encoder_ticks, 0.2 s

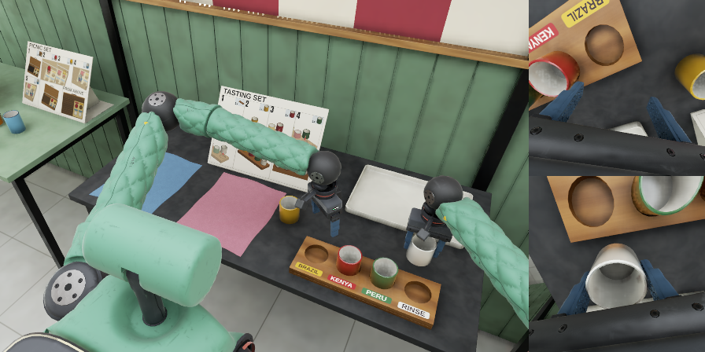R joints 109 72 -98 118 -80 96 -138, 646 -419 96, 0 0 -100, -6 100 0, 68. L joints 110 18 -95 112 102 -80 55, 605 -147 118, 10 -8 -99, 63 78 0, 92. Torso joints 491. Base. Camera -196 -358 971, 68 35 -64, 45 -89 -1
3290,2867,933,3386,1133,3138,482,68,3303,2250,971,3327,3211,1138,2673,92,491,0,0,2048

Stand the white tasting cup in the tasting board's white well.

3300,2925,938,3449,1137,3153,437,58,3299,2304,959,3322,3232,1117,2610,95,490,0,0,2048
